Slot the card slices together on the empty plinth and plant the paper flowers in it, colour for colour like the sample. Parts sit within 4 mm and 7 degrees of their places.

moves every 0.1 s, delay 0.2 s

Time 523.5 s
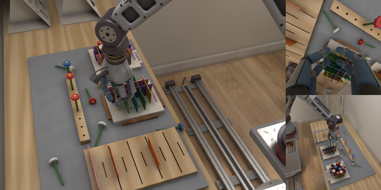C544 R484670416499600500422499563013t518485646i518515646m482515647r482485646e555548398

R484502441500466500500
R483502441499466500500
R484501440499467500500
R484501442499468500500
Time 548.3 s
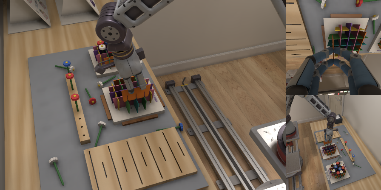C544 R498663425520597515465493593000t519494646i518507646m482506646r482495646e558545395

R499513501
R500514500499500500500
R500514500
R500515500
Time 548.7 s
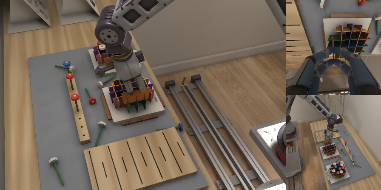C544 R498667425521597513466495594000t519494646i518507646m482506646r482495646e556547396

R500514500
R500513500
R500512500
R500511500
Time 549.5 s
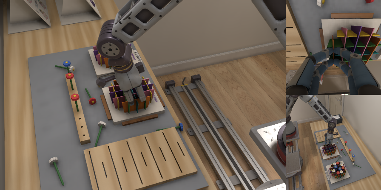C544 R498676425521597513466495594000t518494646i518507646m482506646r482495646e551551398

Rt500506497i500491496m500493496r500507496
Rt500501500i500499500m500499500r500501500
Rt500499500i500501500m500501500r500499500
hold
Rt500499499i500501499m500501499r500499499
hold
Rt500495500i500505500m500504500r500496500
Rt500494500i500506500m500505501r500494501
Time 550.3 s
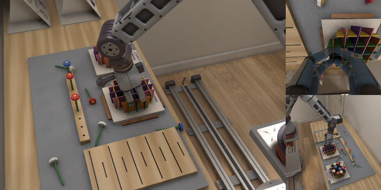C544 R498676425521597513466495594001t519492646i518509647m482508646r482493646e551551398

Ri500504500m500505501r500494501
hold
hold
hold
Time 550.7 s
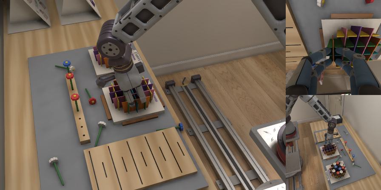C544 R498676425521597513466495594011t518486646i518514646m482513647r482488646e551551398

R500488500
R498475500t500498500i500502500m500502500r500498500
R488463500499498500500t500495500i500506500m500506500r500494500
R475462500499494499500t500491500i500509500m500509500r500491500
R456472501499489499500t500492500i500509500m500509500r500491500
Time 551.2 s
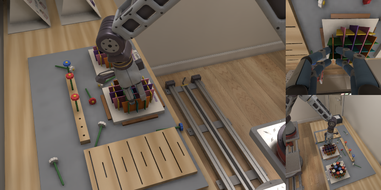C544 R498671425521597513466495594012t518486646i518514646m482514647r482486647e553549397

R441487501498486499500i500506500
R432497501497484499500
R432498500498484499500
R438501501498485499500
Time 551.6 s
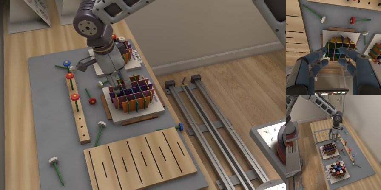C544 R482660425520597513454497589030t518477646i518523646m482523647r482477647e549552396

R448505500498487500500
R466510501499491500500
R482513500
R493510501
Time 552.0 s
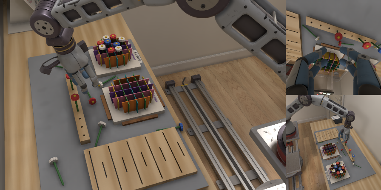C544 R458660425519597514437501577032t518476646i518524646m482524647r482476647e533570397

R498504500
hold
hold
hold
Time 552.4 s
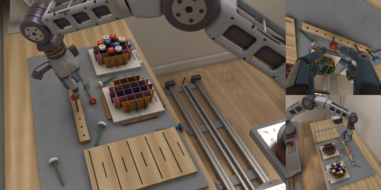C544 R453664425519597515434501575032t518476646i518524646m482524647r482476647e529576397

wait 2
R501508501501500501500
R502516501502500502500
R503520502502500501500
R502516502
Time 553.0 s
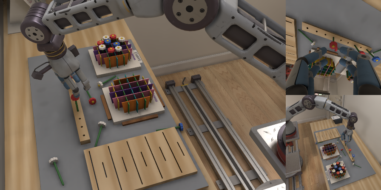C544 R453665425518597515434500575032t518476646i518524646m482524647r482476647e529576397

R501510501
hold
hold
R499500500t500501500i500499500m500498500r500502500
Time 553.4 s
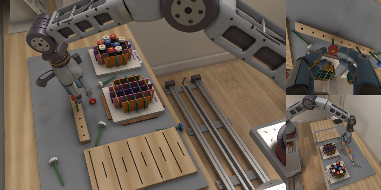C544 R454671426517597517434499575032t518476646i518524646m482524647r482476647e529577397

Rt500505500i500495500m500494500r500505500
Rt500508500i500492500m500491500r500509500
Rt500510500i500489500m500495500r500510500
Rt500504500i500495500m500495500r500505500
Rt500501499i500498499m500498499r500501499
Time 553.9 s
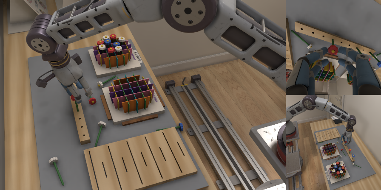C544 R453671426517597517434499575024t518480646i518520647m482520647r482480647e529577397

Rt500501499i500497498r500500499
hold
Ri500498499
hold
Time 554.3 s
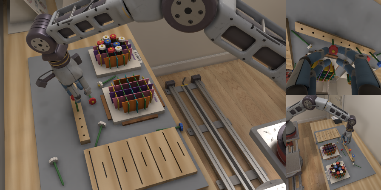C544 R453671426517597517434499575021t518482647i518519647m482515646r482485646e529577397

hold
hold
R500492500
R500483500
R502475501
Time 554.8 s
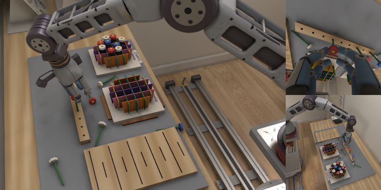C544 R453671426517597517434499575020t518482647i518519646m482515646r482485646e529577397

R505473502500501500500
R519473508500506500500
R533475514500512500500
R546478520499516500500
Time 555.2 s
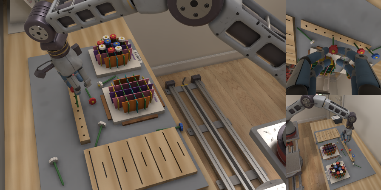C544 R455661426517597517435498576020t518482647i518519646m482515646r482485646e531573397

R551480521499517500500
R553482522499518500500
R548485519500517499500
R536498515500512499500
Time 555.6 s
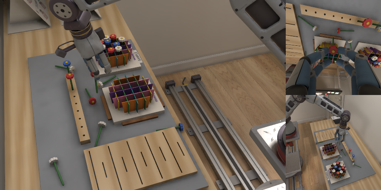C544 R473653434520597512453499588020t518482647i518518646m482515646r482485646e543559400

R524512510500508499500
R511519505
R504517502
R500510500500500500500
